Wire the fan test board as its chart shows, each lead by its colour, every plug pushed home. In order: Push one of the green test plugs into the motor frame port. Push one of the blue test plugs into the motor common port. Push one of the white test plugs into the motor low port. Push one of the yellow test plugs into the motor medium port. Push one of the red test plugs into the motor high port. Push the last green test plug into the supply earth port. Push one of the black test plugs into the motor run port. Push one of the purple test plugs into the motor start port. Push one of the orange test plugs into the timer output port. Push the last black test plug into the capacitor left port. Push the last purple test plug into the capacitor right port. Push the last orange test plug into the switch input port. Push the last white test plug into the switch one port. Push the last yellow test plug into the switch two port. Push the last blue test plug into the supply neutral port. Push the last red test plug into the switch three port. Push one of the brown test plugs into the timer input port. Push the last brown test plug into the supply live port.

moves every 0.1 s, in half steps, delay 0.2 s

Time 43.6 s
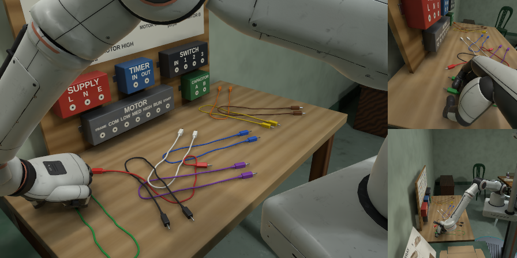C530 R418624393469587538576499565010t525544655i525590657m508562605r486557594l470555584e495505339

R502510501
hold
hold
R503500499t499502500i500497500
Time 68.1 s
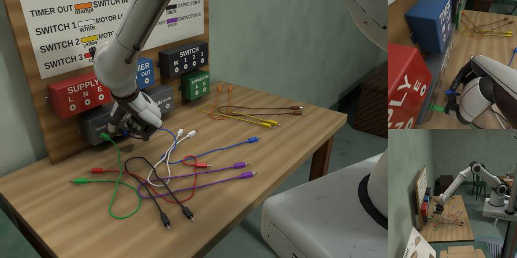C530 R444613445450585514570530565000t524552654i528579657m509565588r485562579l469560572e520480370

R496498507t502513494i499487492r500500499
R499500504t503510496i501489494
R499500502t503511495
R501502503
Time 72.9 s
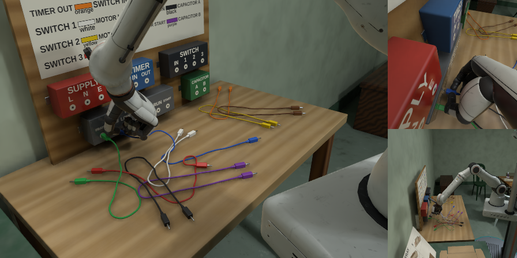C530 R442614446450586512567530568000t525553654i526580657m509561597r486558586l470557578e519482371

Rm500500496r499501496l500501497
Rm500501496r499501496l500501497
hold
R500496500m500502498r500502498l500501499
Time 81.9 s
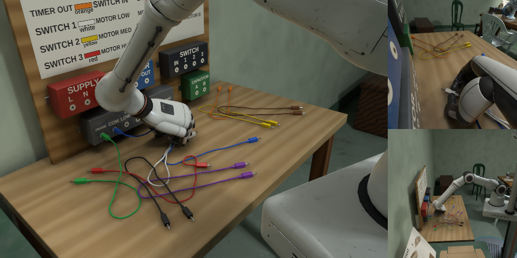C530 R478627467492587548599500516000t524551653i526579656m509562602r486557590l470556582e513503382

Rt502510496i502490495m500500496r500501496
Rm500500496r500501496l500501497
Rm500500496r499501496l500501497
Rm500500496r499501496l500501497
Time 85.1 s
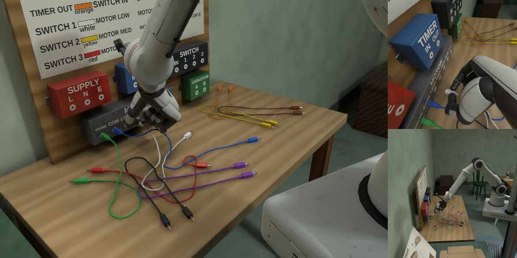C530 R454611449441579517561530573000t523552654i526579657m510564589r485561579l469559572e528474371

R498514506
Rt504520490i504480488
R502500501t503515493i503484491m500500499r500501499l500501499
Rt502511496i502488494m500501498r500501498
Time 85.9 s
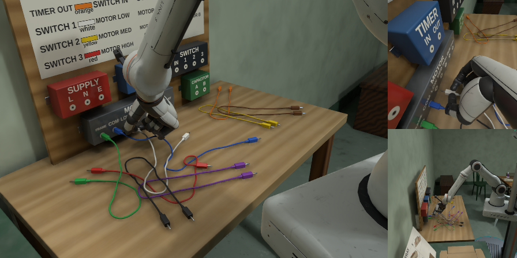C530 R453615450441579517561530573000t523551654i526579657m510564588r486562578l468560571e526477373

R496494507493502496500
R496494505496502494500t502511495i502488493m500500501
R494496506497502497500t502510496i502489494
R494498506
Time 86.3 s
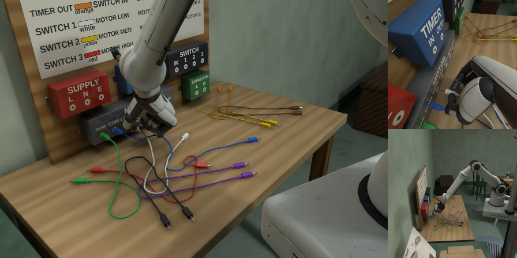C530 R452614452444581516564530571000t523551654i526579657m510564588r486562579l469560572e525478373

R495498509500500500500
R496498505
R499498504
R499500502
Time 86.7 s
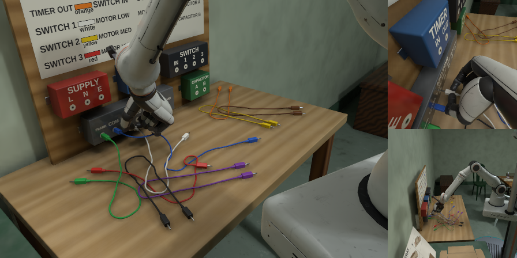C530 R450614453445582515564530571000t523551654i526579657m510564589r486562579l469560572e524479374

R502502501
R502502501
hold
R500500500
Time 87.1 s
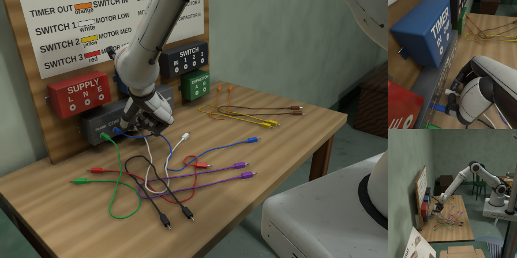C530 R450615453444582516564530571000t523551654i526579657m510564589r486562579l469560572e524480374

R499496502t503511496i502488494
R497494501t504513494i503486492
R497494501t504515493i503484491
Rt504518492i504482490
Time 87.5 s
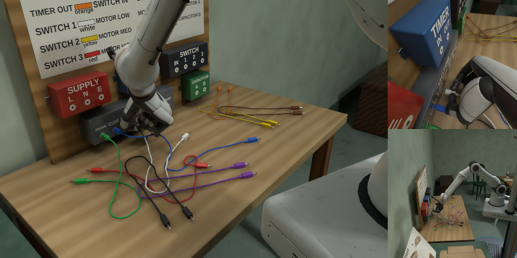C530 R450615454444582516564530571000t523552654i526579657m510564589r486562579l469560572e524480374

Rt504520491i504480488
Rt505521489i505478486
hold
R496494501
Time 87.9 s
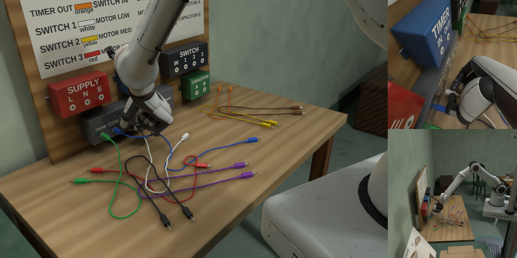C530 R450615454445582516564530571000t523552654i526579657m510564589r486562579l469560572e524480374

R493494502
R490492503
R489492502
R489492501
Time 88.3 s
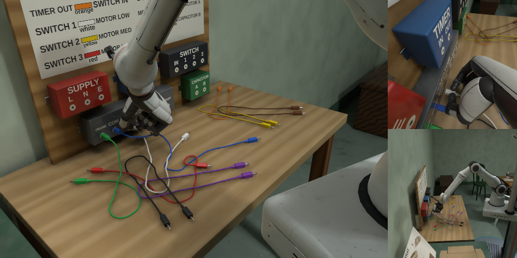C530 R449614454445582516564530570000t523552654i526579657m510564589r486562579l469560572e523480374

R489492502
R488492504
R488494504
R486494504
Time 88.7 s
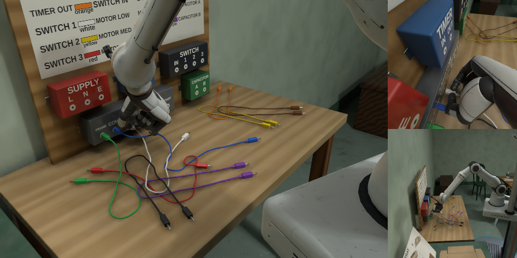C530 R448614454445582516565530570000t523552654i526579657m510564589r486562579l469560572e523480374

R485494506
R485494507
R482494509
hold
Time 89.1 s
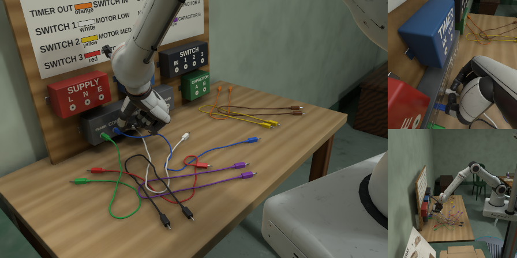C530 R448614455445582516565530570000t523552654i526579658m510564589r486562579l469560572e523481374

R485494506
hold
hold
R492496506t504516492i504483490
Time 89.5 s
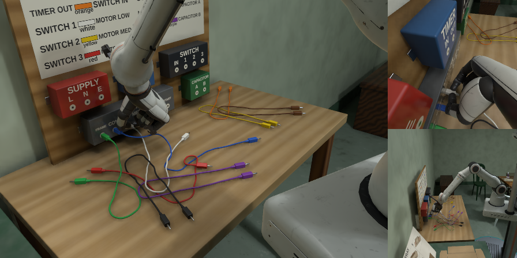C530 R447614455445582516565530570000t522552654i526580657m510564589r486562579l469560572e523481375

R496496505t501506498i501494497
R496496505t500499500i498501500
Rt500498500i494502500
Rt501497500i499502500
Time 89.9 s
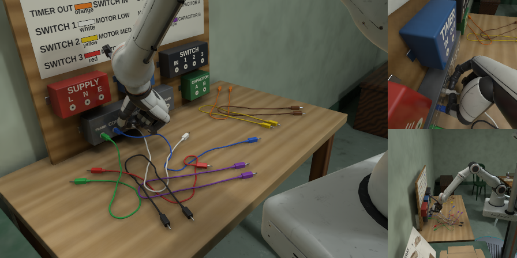C530 R447614456444582516564530570000t521552654i528580658m510564589r486562579l469560572e523481375

Rt500497500i499502500
Rt501494500i499507499m500499503r500499502l500499502
Rt502494501i498508499m500499508r500500505
R507492498t502497501i499505499m499499508r500499506l501497507
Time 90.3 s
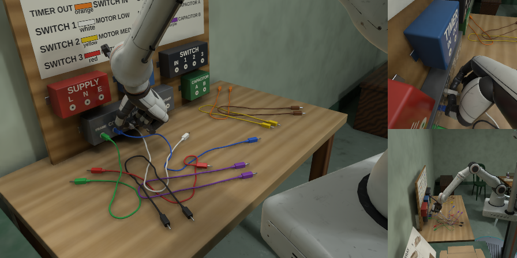C530 R446614456444582516564530571005t522547653i526584657m510564590r486561580l469559572e523481375

R512484496m499500509r500497509l501498504
R518476489m500499508r500497507l501498507
R522472486m500500503r500499503l501499506
R525474483m500500503r500500503l501499505
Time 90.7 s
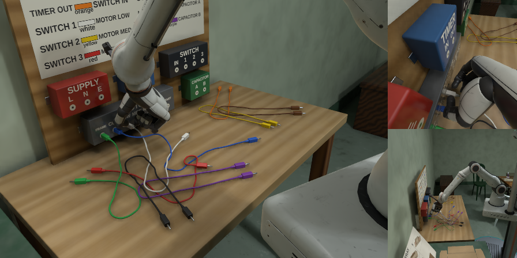C530 R449611455444582516564530571010t524544654i525589657m509562601r486558590l469556579e525479374

R525478483m500500503
R517486489l500500501
Rr500499502
hold
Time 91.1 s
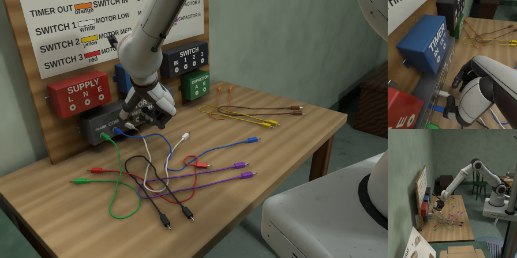C530 R453607452444581516564530571010t524544654i525589657m509562605r486558592l470555584e528474371

hold
R508496503500492500500
R514492507500484500500
R521490513502478501500
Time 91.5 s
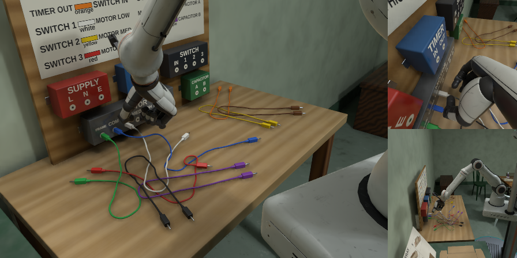C530 R453607452444582513561530573010t524544654i525589657m509562605r486557594l469555584e529473371

R523490514503472499500
R526494515503466499500
R528494518504464501500
R531496515502464501500
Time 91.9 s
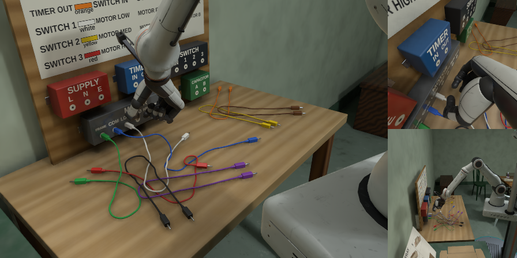C530 R457606455443582504546528584010t524544654i525589657m509562605r486557594l469555584e534471374

R529496514503464499500
R529496514504464501500
R531496515506464502500
R531496515506466502500
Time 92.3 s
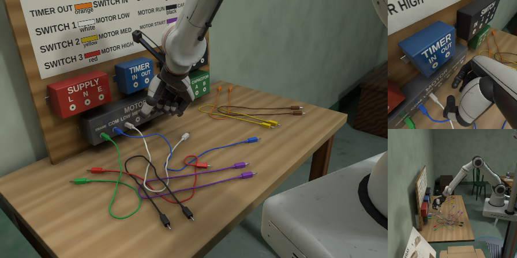C530 R463606457444582490521526594010t524544654i525589657m509562605r486557594l469555584e541470378

R530496512506466502500
R530498512506464502500
R530498512506464502500
R530502512506466502500
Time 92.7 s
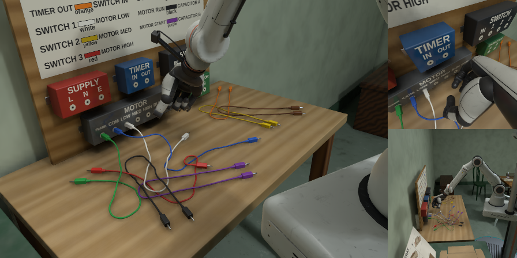C530 R470606459449583477491522597010t524544654i525589657m509562605r486557594l469555584e546470383

R530502512505466504500
R528502512505464504500
R528500512507464504500
R528502512507466504500
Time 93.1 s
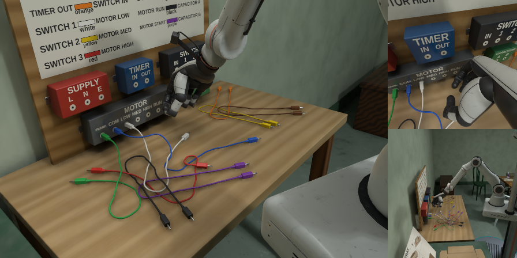C530 R476607461455583467465517592010t524544654i525589657m509562605r486557594l469555584e551473389

R528502512507466504500
R526504511508466503500
R526504509508466503500
R526506509507464504500
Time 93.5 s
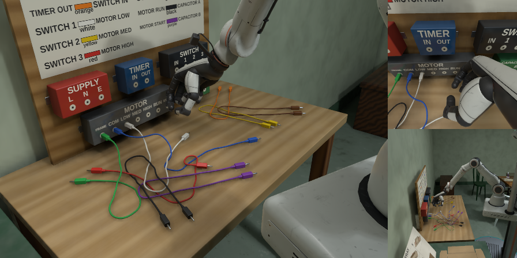C530 R482608463462584462444512582010t524544654i525589657m509562605r486557594l469555584e555478395

R527508507507464504500
R527512507507466504500
R527514507507466504500
R525518507505470504500
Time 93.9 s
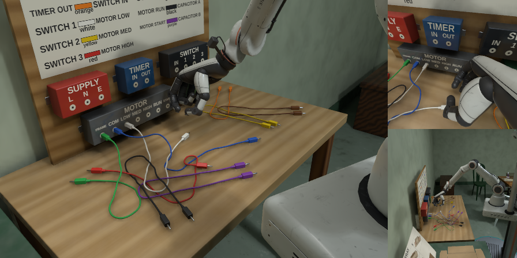C530 R488610465471586458424506565010t524544654i525589657m509562605r486557594l469555584e558485402

R522520503505474504500
R518518502504478501500
R512514502504484501500
R506506500502492501500
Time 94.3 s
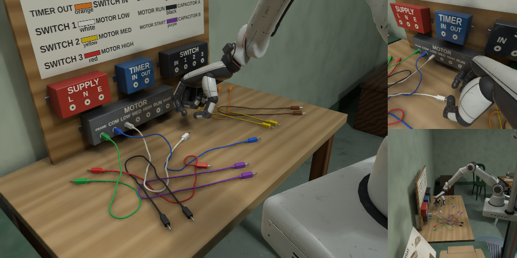C530 R493614466478587456412502548010t524544654i525589657m509562605r486557594l469555584e560492407

hold
hold
hold
hold
hold
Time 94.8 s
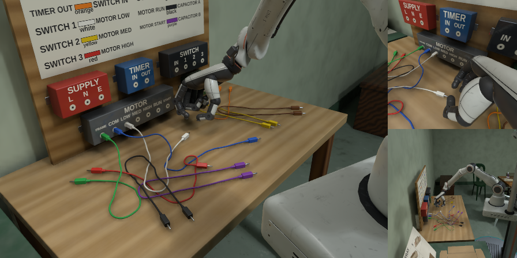C530 R494615466479587456410501545010t524544654i525589657m509562605r486557594l469555584e560494408

hold
R498498499
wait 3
R493506485
R484514471
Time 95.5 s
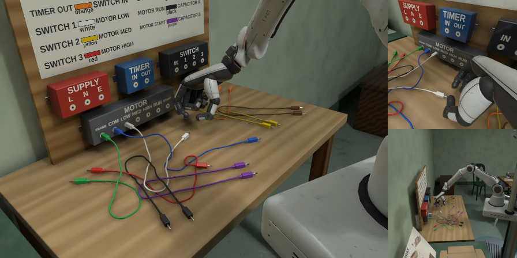C530 R494615466479587456410501545010t524544654i525589657m509562605r486557594l469555584e560494408

R478524467
R480528472
R486530478
R492528487
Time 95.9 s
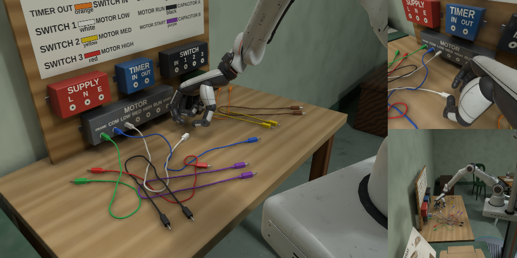C530 R490620460479587456410501544010t524544654i525589657m509562605r486557594l469555584e557494407

R496524492
R498520495
R501510498
R501506498
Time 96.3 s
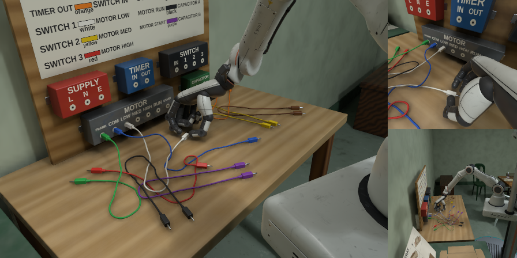C530 R488626458479587456410501544010t524544654i525589657m509562605r486557594l469555584e556497408

hold
hold
Rt500502500i500497500
Rt500504500i500495500
Rt500504500
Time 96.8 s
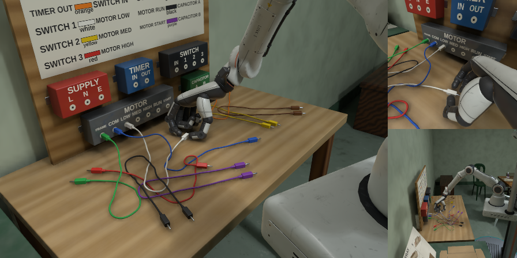C530 R488626458479587456410501545009t524545654i525589656m509562605r486557594l469555584e556498409

Rt500503500i501495500
R503500499t500503500i501495500
Ri500495500
R501500498t499503500i500495500
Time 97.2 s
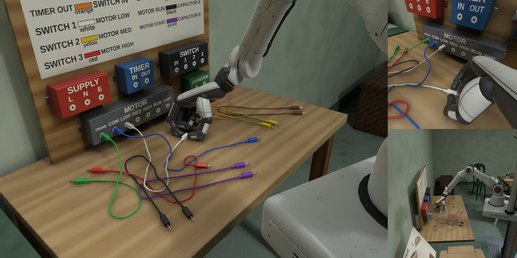C530 R488627458479587456410501545002t525549654i526582657m509562605r486557594l469555584e556498409

Rt499499500i500499500
Rt500507497i501493496m500500498r500500498l501501498
Rt502514493i503486492m500499495r500500496l501501496
Rt502520490i504482489r500500496
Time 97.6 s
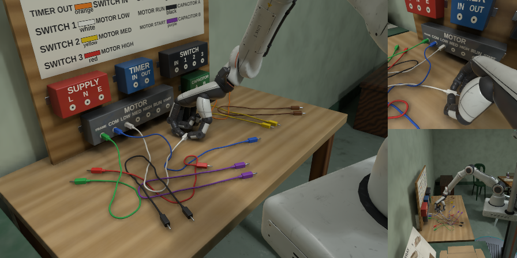C530 R488627458479587456410501545000t525550654i526580656m509562605r486557593l470555584e556498409

Rt502517492i503484491m500500495r500500496l501501496
Rt502515494i503486493m500500495r500500496l501501497
Rt501510496i502490495r500500496l501501497
Rm500500496r500501496l500501497
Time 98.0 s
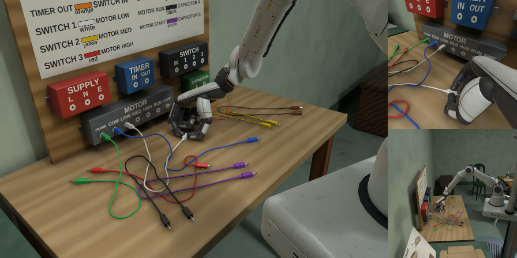C530 R488627458479587456410501545000t525551654i526579656m509562598r486557588l470557579e556498409

R501498498t501512495i502488494m500500496r500501496l500501497
Rt501510496i502490495m500500496r500501496l500501497
Rt501509496i502491495m500500496r499501496l500501497
Ri501491495m500501497
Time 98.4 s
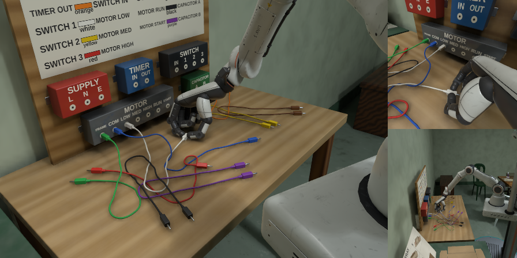C530 R488627458479587456410501545000t525551654i527579657m509562593r486558583l470558575e556498408

Rm500502498r499502498l500501498
R501490498
R501482498
R502474501r500502499
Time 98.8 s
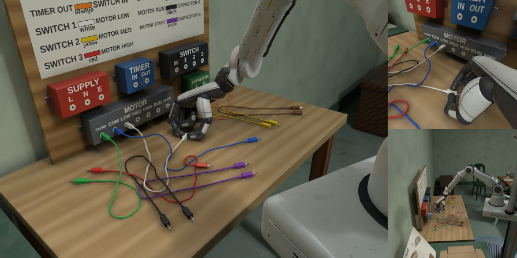C530 R488626458479587456410501545000t525551654i526579656m509563589r486560580l469560572e556497408

R504470499
R511462498499498502500
R525456496499496502500
R541452497500494500500t501510496i502490495
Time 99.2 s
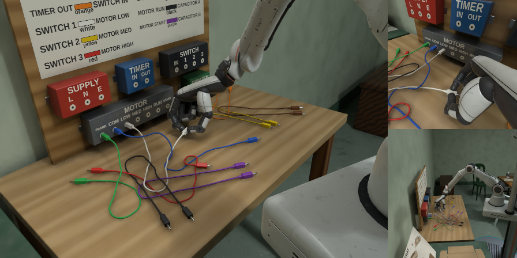C530 R489620458479587456410501544000t525551654i526579656m509564589r486561579l469560572e557493406

R558456497500492500500t501512495i502488494
R575470498498490499500t502514494i503486492
R581490498498490499500t502516493i503484491
R575516496498490499500t503518491i504482489
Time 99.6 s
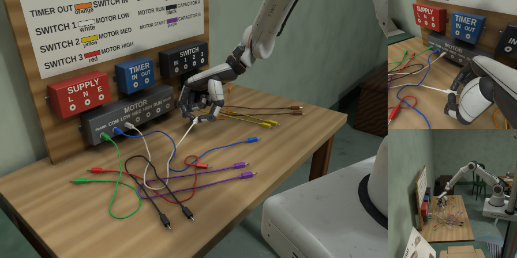C530 R501611458481588456408500540000t524551654i526579657m509564589r486561579l469560572e563487404

R563536496498492499500t503520490i504481488
R550542496498494499500
R537538498498496499500
R520532496
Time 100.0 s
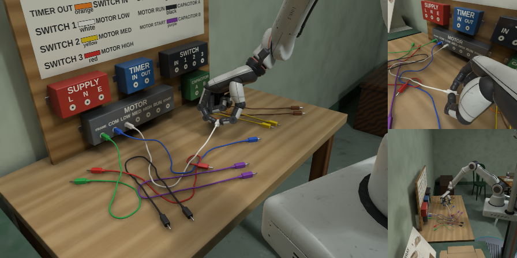C530 R515618458483587454406500535000t525552654i527579657m509564589r486561579l469560572e569491408

R508530496t502516492i502484490m500501499
R501524498t502511495i501488493m500501498r499501498l500501499
R498516499t502508497i501491495l500500499
R499510497r500500499
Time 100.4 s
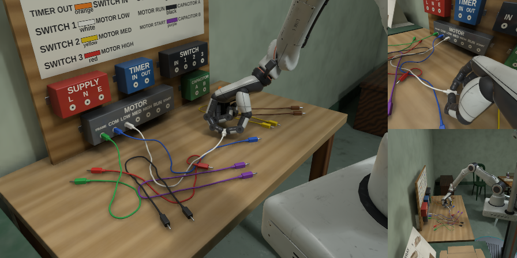C530 R517624457484587454406500534000t524552654i526579657m509564588r486561579l469560571e570495410

R501506498m500500501r500500501l501499501
hold
hold
hold
